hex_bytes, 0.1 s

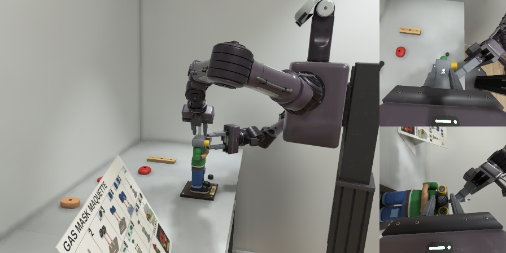R 90 324 1165, -89 1 -46, -1 -100 0, 36. L 48 288 1171, 11 82 56, 98 0 -20, 30. Base. Camera 536, 1 22 97, 100 -3 0

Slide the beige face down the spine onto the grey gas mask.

7D5800761800800800AB7800800800800800800B97800800800
